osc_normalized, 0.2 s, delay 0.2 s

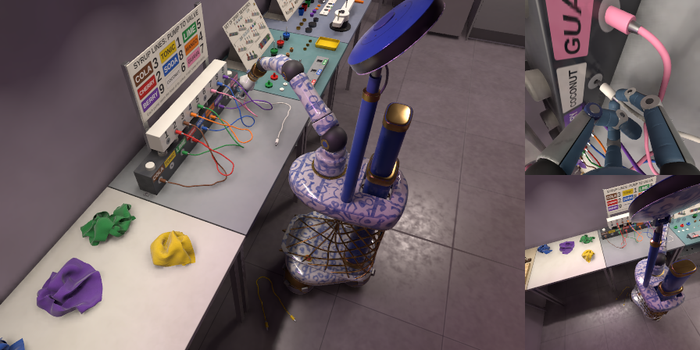R 670 -293 915, 59 22 -78, -81 22 -55, 21, tips 0 28 100, 9 9 147, -11 10 147. Base. Camera -143 1226 2169, 27 -62 -74, -92 -39 -1

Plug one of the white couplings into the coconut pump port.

[-0.033, -0.001, 0.003, 0.000, 0.000, 0.000, 0.94, 0.000, 0.000, 0.000, 0.000, 0.000, 0.000, 0.000, 0.000, 0.000, 0.000, 0.000, 0.000]
